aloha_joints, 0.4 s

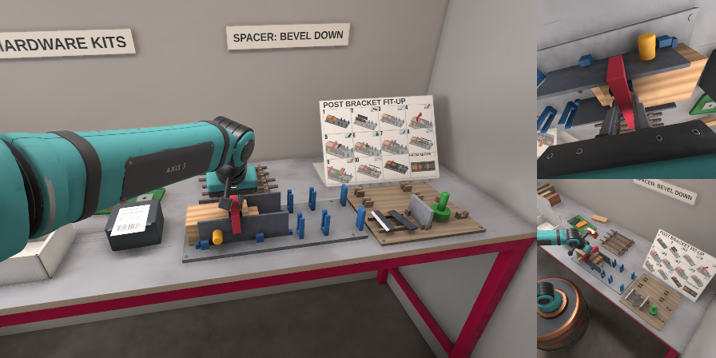R joints -21 -25 130 15 56 -39, 422 190 88, 23 32 -92, -81 59 0, 19. Camera 40 -315 510, 62 62 -49, 70 -72 -2
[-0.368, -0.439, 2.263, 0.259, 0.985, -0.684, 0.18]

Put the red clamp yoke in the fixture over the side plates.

[-0.371, -0.437, 2.263, 0.252, 0.985, -0.678, 0.31]
